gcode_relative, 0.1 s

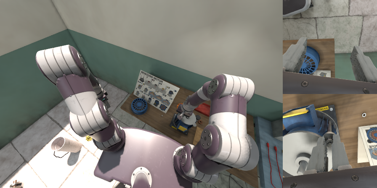R 367 -196 203, 0 0 -100, 28 96 0, 14. L 269 378 297, 0 0 -100, 47 88 0, 80. Base. Camera 11 20 914, 55 16 -82, 27 -96 0

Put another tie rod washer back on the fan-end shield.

T1 G91 G1 X0.0 Y0.1 Z-1.3 A0.0 B0.0 C0.0 S7.7
